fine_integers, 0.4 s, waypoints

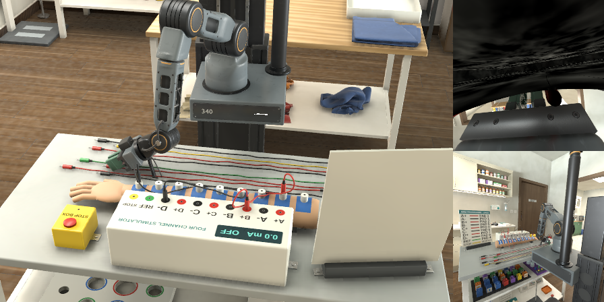R 417 -296 22, -6 -85 -53, 100 -8 0, 11. Base. Camera 1871 183 1035, -83 -8 -54, -10 99 0
41673,-29615,2247,16756,15526,-9331,1071,0,0,0

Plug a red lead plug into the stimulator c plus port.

42964,-21743,12940,21056,13698,-6242,0,10,0,1
